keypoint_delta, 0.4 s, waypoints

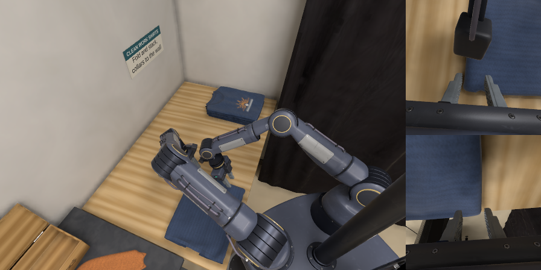R 86 903 525, 43 88 -18, 39 0 92, 37. L -75 903 594, 47 86 -19, -38 0 -92, 37. Base. Camera 980, -3 74 67, 100 5 0

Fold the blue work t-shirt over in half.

R501546503 L501546503 B500500500
